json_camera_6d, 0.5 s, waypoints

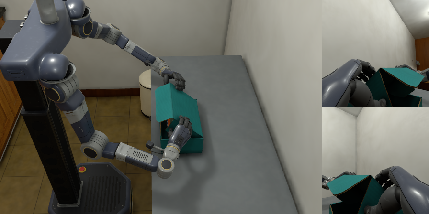R 69 76 1449, -4 -36 93, 63 -73 -26, 56, tips 15 11 125, 21 82 126, 4 81 125, -13 78 121, -28 79 110. L 58 -84 1617, 5 91 -40, -66 34 68, 57, tips 15 -10 124, 21 -82 125, 4 -83 125, -13 -83 121, -27 -85 110. Base. Camera 2044, 0 -72 -69
{"right": {"position": [0.069, 0.076, 1.449], "rotation": [-0.775, -0.576, -0.258, 0.630, -0.732, -0.258], "gripper": 0.056, "thumb": [0.015, 0.011, 0.125], "index": [0.021, 0.082, 0.126], "middle": [0.004, 0.081, 0.125], "ring": [-0.013, 0.078, 0.121], "little": [-0.028, 0.079, 0.110]}, "left": {"position": [0.058, -0.084, 1.617], "rotation": [-0.754, -0.232, -0.615, -0.655, 0.335, 0.677], "gripper": 0.057, "thumb": [0.015, -0.010, 0.124], "index": [0.021, -0.082, 0.125], "middle": [0.004, -0.083, 0.125], "ring": [-0.013, -0.083, 0.121], "little": [-0.027, -0.085, 0.110]}, "base": [0.000, 0.000, 0.000]}

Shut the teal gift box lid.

{"right": {"position": [0.063, 0.085, 1.457], "rotation": [-0.825, -0.524, -0.212, 0.565, -0.770, -0.297], "gripper": 0.054, "thumb": [0.015, 0.012, 0.124], "index": [0.021, 0.080, 0.126], "middle": [0.004, 0.081, 0.125], "ring": [-0.013, 0.077, 0.121], "little": [-0.028, 0.079, 0.109]}, "left": {"position": [0.052, -0.076, 1.625], "rotation": [-0.801, -0.186, -0.569, -0.593, 0.374, 0.713], "gripper": 0.056, "thumb": [0.016, -0.011, 0.125], "index": [0.020, -0.082, 0.126], "middle": [0.004, -0.082, 0.125], "ring": [-0.013, -0.083, 0.121], "little": [-0.027, -0.085, 0.110]}, "base": [0.000, 0.000, 0.000]}
